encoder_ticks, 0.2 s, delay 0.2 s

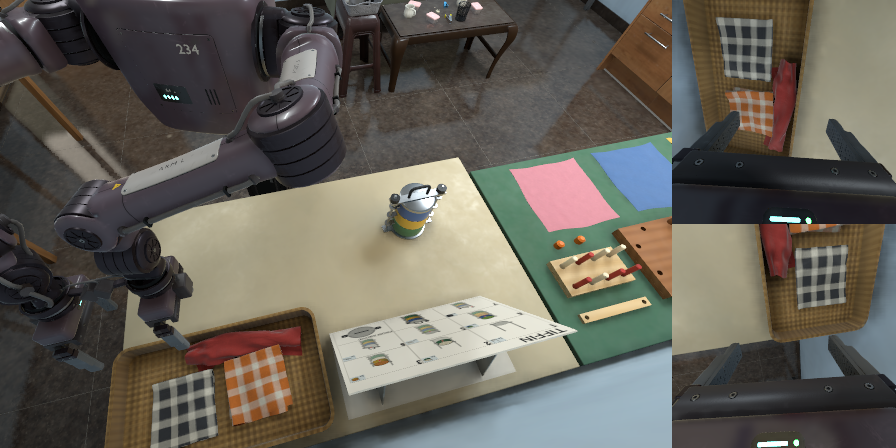R joints 95 33 -100 91 -73 -4 38, 563 -116 213, 18 7 -98, 92 34 20, 110. L joints 105 11 -112 93 -72 2 102, 511 25 212, 19 7 -98, -92 -34 -20, 110. Torso joints 795. Base. Camera 641 335 844, -50 -5 -86, -11 99 1
3128,2419,906,3086,1221,2007,2483,110,3243,2169,770,3107,1228,2067,3206,110,795,0,0,2048

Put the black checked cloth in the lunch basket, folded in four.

3127,2414,904,3077,1222,2010,2479,110,3242,2168,768,3100,1231,2069,3200,110,795,-84,-32,2048
